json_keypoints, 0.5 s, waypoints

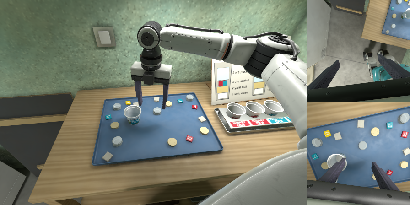R 504 -224 109, -1 -1 -100, -66 -75 1, 87. L 342 279 426, 0 0 -100, 0 -100 0, 128. Base. Head -28 43. Camera 143 -39 493, 65 -34 -68, -47 -88 0
{"right": {"points": [505.9, -223.3, 228.8, 539.5, -183.8, 108.1, 469.3, -264.3, 109.5]}, "left": {"points": [341.5, 278.5, 545.7, 341.8, 204.5, 425.7, 341.6, 352.5, 425.7]}, "base": [0.0, 0.0, 0.000], "head": [-0.489, 0.751]}

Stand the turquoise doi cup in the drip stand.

{"right": {"points": [539.7, -149.2, 215.4, 579.7, -114.2, 95.3, 498.9, -184.0, 95.6]}, "left": {"points": [341.4, 278.5, 545.9, 341.7, 204.5, 425.9, 341.5, 352.5, 425.8]}, "head": [-0.488, 0.751]}
